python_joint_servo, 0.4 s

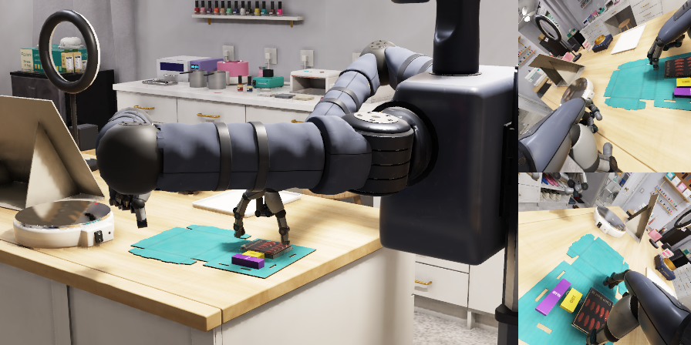R joints 102 25 -115 124 50 -74 106, 460 -36 38, 1 0 -100, 100 8 1, 90, tips 15 -5 124, 24 99 126, 6 101 126, -10 40 66, -22 39 59. L joints 97 58 -99 106 88 -49 9, 554 199 101, 1 -1 -100, -75 66 -1, 27, tips 16 -18 106, 16 -76 107, 6 -44 74, -10 -40 66, -22 -39 60. Torso joints 672. Base. Camera -500 1237 538, 59 -78 -23, -80 -60 -2
right.servo_j([1.788, 0.432, -1.999, 2.170, 0.867, -1.297, 1.854])
right.gripper.move(0.090)
right.move_thumb(0.015, -0.005, 0.124)
right.move_index(0.024, 0.099, 0.126)
right.move_middle(0.006, 0.101, 0.126)
right.move_ring(-0.010, 0.040, 0.066)
right.move_little(-0.022, 0.039, 0.059)
left.servo_j([1.697, 1.013, -1.725, 1.852, 1.527, -0.858, 0.153])
left.gripper.move(0.027)
left.move_thumb(0.016, -0.018, 0.106)
left.move_index(0.016, -0.076, 0.107)
left.move_middle(0.006, -0.044, 0.074)
left.move_ring(-0.010, -0.040, 0.066)
left.move_little(-0.022, -0.039, 0.060)
torso.move(0.672)
base.move(0.000, 0.000, 0.000)

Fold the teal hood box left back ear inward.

right.servo_j([1.822, 0.455, -1.983, 1.879, 1.055, -0.944, 1.287])
right.move_middle(0.006, 0.099, 0.126)
right.move_ring(-0.010, 0.040, 0.065)
left.servo_j([1.637, 0.862, -1.735, 1.913, 1.288, -0.812, 0.462])
left.move_little(-0.021, -0.039, 0.060)
torso.move(0.670)
